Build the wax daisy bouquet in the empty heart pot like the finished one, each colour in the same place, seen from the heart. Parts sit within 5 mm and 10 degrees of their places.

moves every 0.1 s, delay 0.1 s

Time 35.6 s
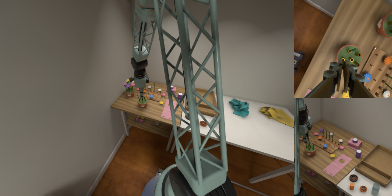C541 R484643424502598521502479598004e507465340 E472540

R500505500
R500505500501500500500
R500504500501500500500
R499504500502500500500
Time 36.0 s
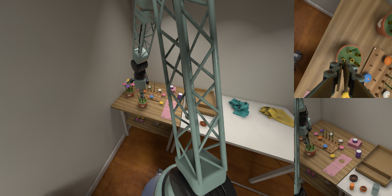C541 R484645424502597523502477597004e506466341 E472540

R499504500
R500503500
hold
hold
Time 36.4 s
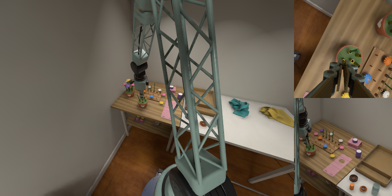C541 R484646424502597525502475597004e505466342 E472540

hold
hold
R500501500500500500516
hold
hold
